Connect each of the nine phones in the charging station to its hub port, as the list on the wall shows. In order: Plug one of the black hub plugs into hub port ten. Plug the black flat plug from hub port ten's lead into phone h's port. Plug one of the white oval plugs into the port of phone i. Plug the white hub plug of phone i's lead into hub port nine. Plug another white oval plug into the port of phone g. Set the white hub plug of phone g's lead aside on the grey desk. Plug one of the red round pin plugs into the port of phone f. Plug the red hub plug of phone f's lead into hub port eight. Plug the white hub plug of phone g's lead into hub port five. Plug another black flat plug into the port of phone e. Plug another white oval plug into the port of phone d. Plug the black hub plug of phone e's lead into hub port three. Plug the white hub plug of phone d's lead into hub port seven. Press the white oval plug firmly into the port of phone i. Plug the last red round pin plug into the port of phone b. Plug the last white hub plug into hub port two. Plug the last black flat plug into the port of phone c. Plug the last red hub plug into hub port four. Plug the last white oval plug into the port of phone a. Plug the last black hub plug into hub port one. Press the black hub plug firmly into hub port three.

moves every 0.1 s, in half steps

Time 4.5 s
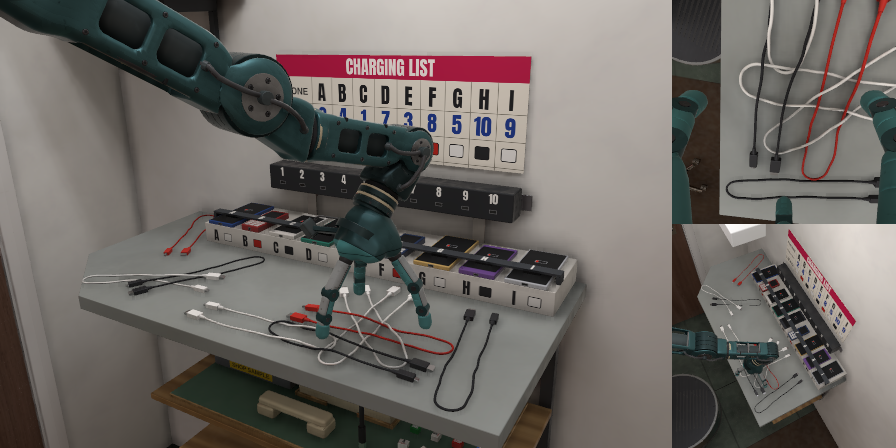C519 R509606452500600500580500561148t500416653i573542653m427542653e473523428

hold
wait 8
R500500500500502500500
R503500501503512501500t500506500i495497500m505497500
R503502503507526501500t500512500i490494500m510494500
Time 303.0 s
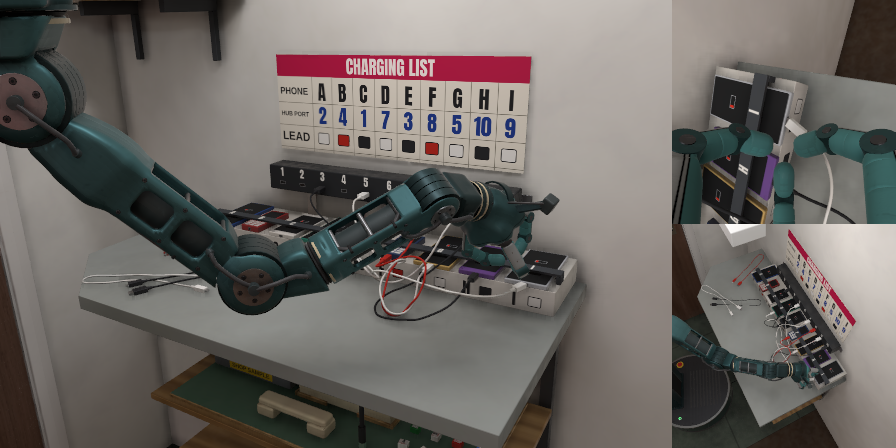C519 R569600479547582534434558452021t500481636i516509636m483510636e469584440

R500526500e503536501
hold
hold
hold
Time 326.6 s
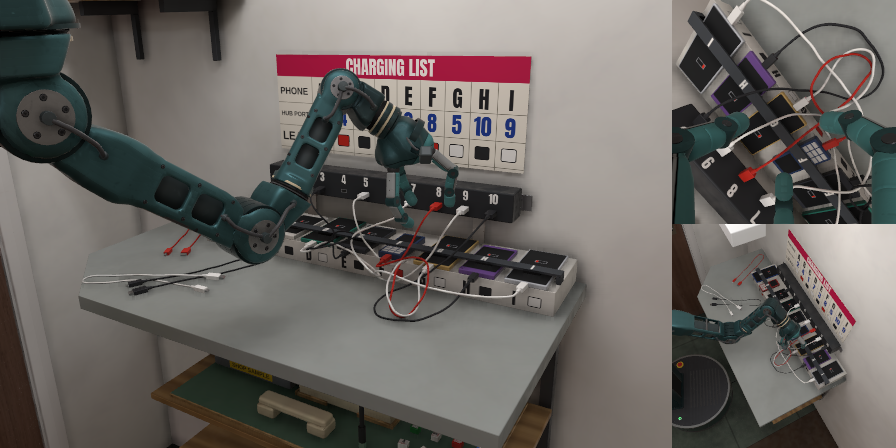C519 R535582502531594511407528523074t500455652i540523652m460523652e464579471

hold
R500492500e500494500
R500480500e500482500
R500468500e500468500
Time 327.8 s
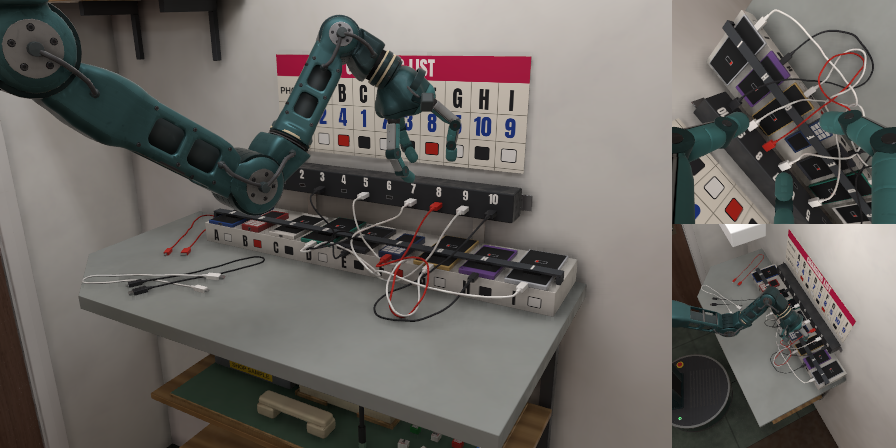C519 R535562502531594512407528524074t500455652i540523652m460523652e465559472

R500458500e500460500
R500460500e500462500
R500464500e497464499
R500462500e497462499
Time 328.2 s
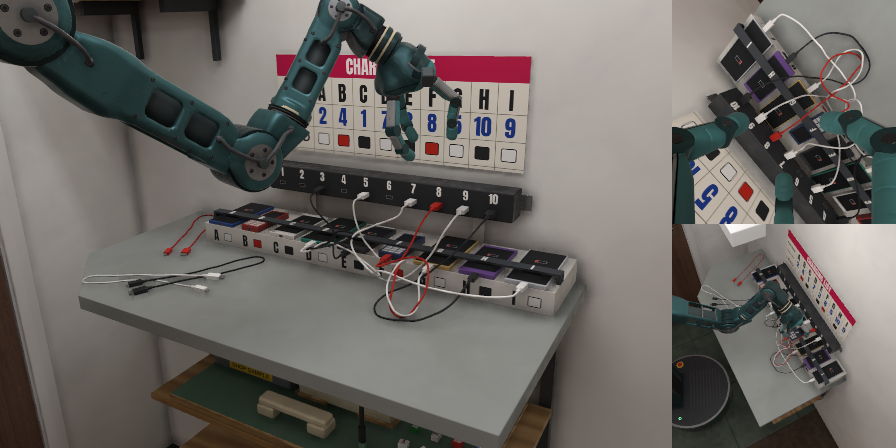C519 R535552502531594511407528524074t500455652i540523652m460523652e465550472

R498460501e497460499
R498464501e497462497
R500476500e494470496
R500488500
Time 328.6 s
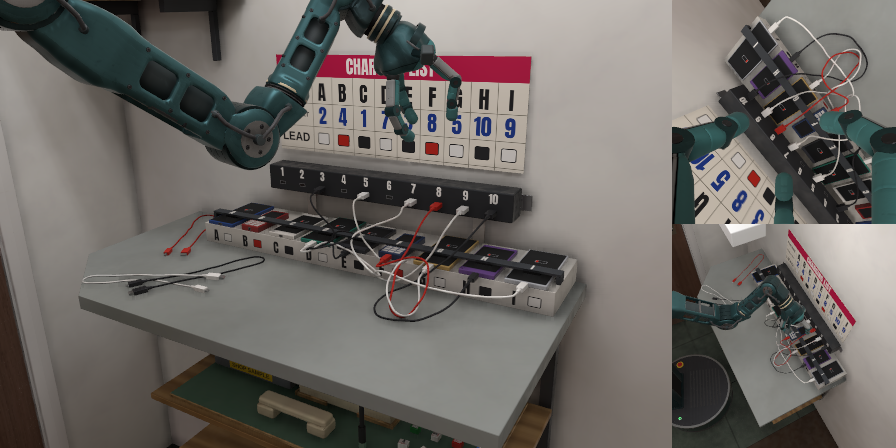C519 R535545502531594512407528524074t500455652i540523652m460523652e464542471

hold
hold
hold
hold
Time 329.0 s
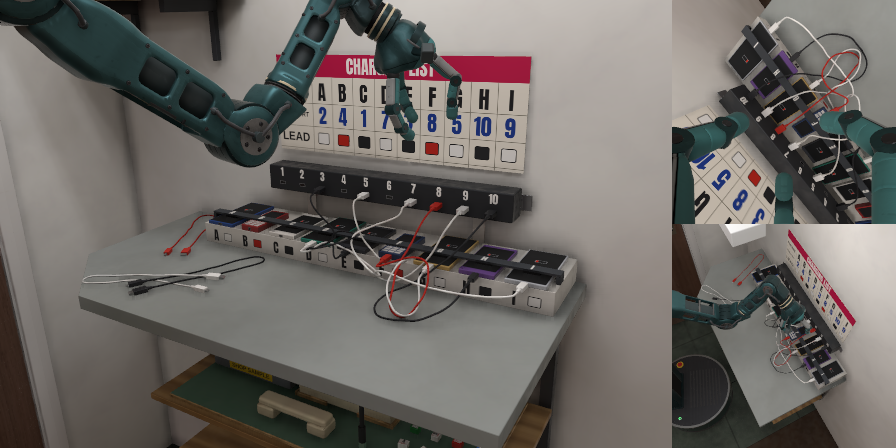C519 R535544502531594511407528524074t500455652i540523652m460523652e464542471

hold
B500500497
B500500490
B500500481
B500500473
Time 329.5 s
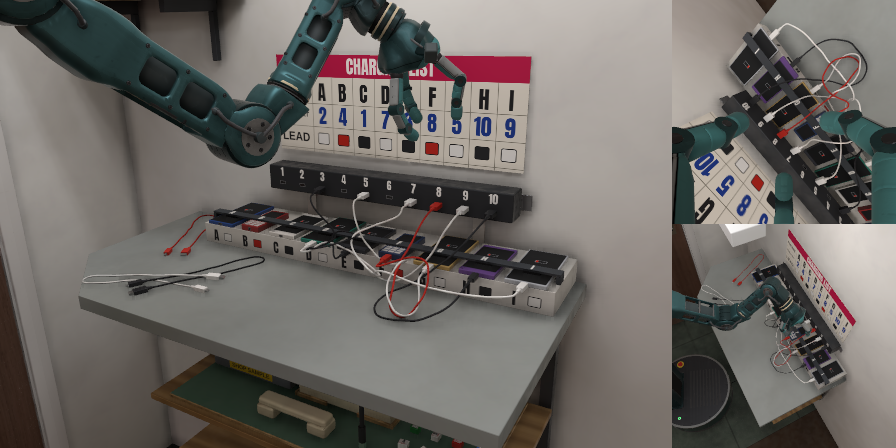C519 R537544499532594511408528526074t500455652i540523652m460523652e466542469

R503500496 B500500465
B500500457
B500500450
B500500444
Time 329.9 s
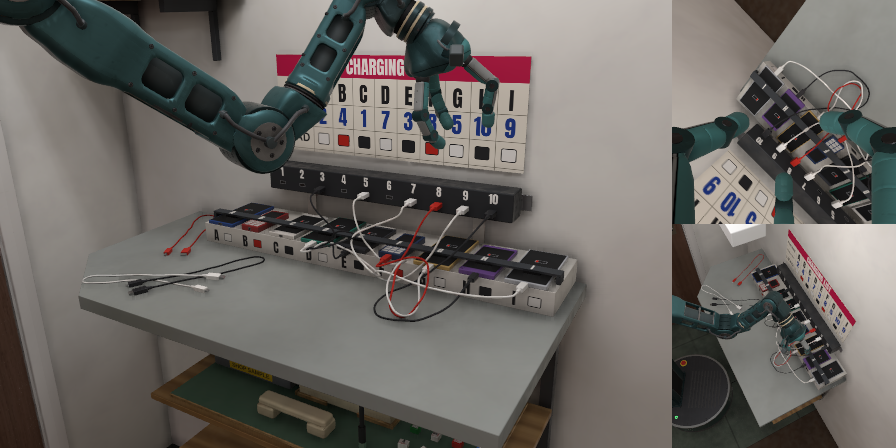C519 R547544480533594507412528537074t500455652i540523652m460523652e472542460

R501500497 B500500439
B500500433
B500500428
B500500425
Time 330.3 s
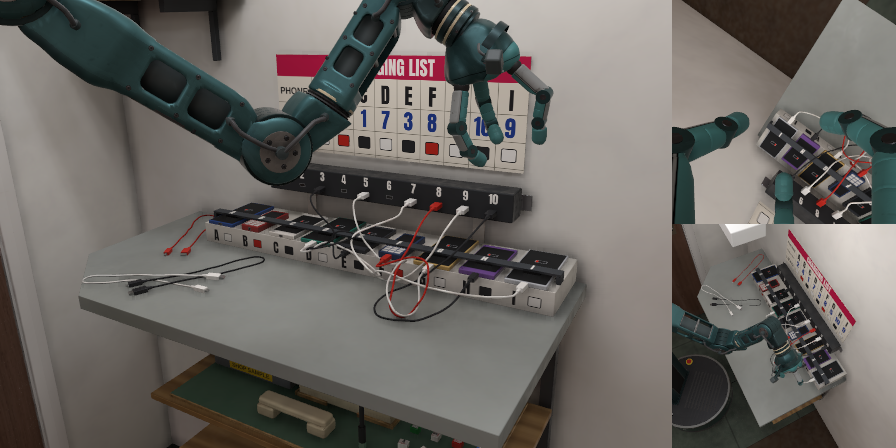C519 R556544448533594500421528554074t500455652i540523652m460523652e479542444

B500500421
B500500419
B500500418
B500500417
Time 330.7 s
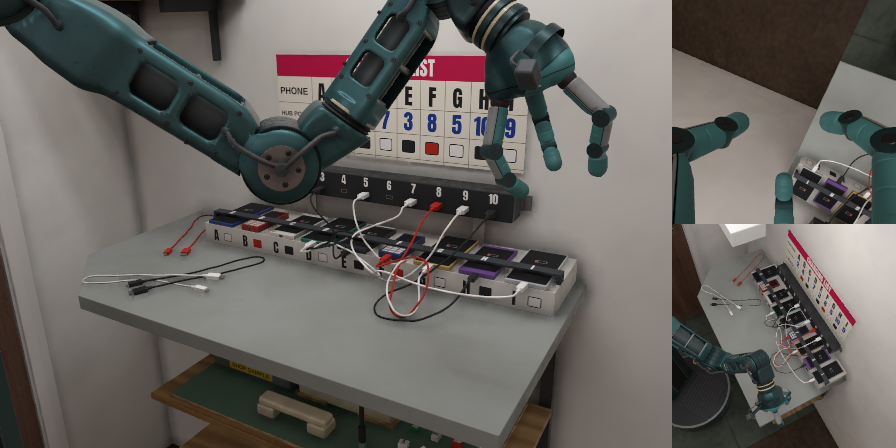C519 R559544414532594493434528570074t500455652i540523652m460523652e483542423

B500500418
B500500419
B500500420
B500500423
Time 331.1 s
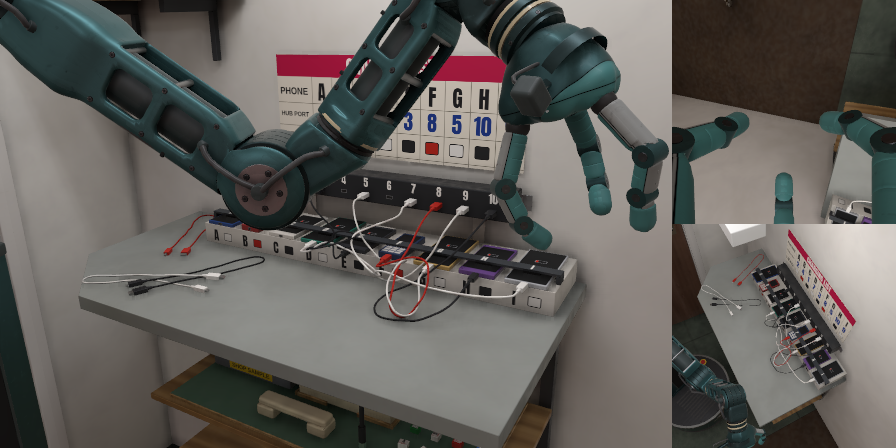C519 R552544369529594484456528585074t500455652i540523652m460523652e481542401

B500500427
B500500431
B500500437
B500500442
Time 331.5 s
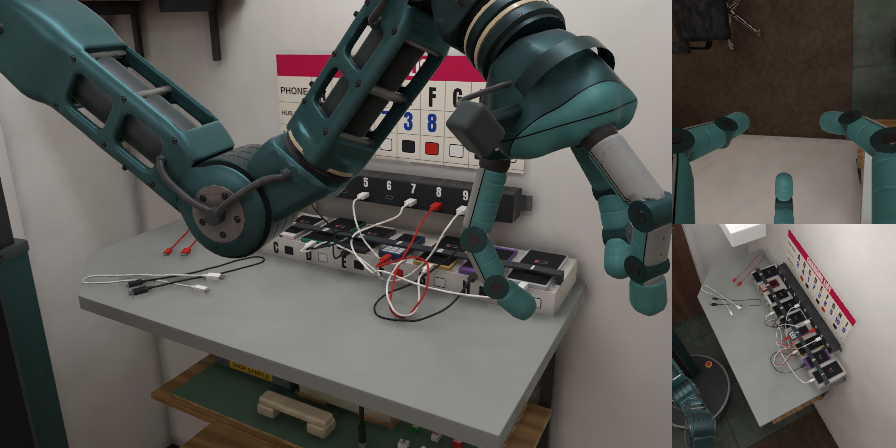C519 R540544340526594479472528592074t500455652i540523652m460523652e476542384

B500500449
B500500456
R500498502 B500500464
B500500471
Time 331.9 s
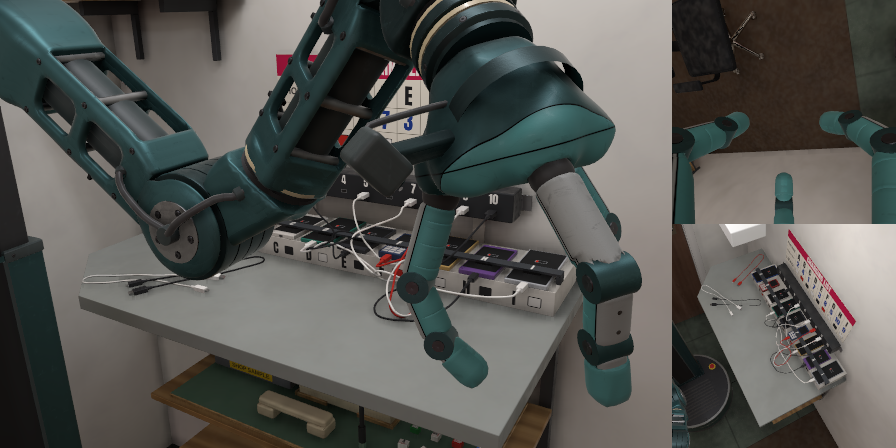C519 R526544318522594475487528595074t500455652i540523652m460523652e471542373

R502500502 B500500479
R502500502 B500500487
R502500504 B499500495
B492500500
